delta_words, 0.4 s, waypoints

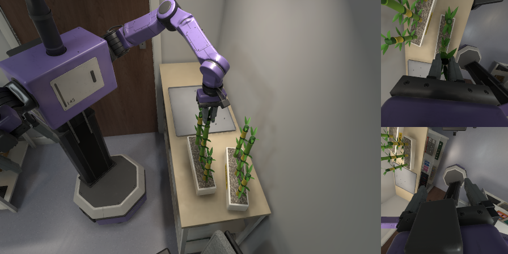R -340 488 306, 27 96 13, -69 28 -66, 94. L 108 653 579, 2 99 -14, -98 -1 -20, 19. Base. Camera 1014, 5 77 63, 100 -6 0

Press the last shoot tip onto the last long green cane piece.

R right 0 L down 10 tipaway 0 close 19 B500500500
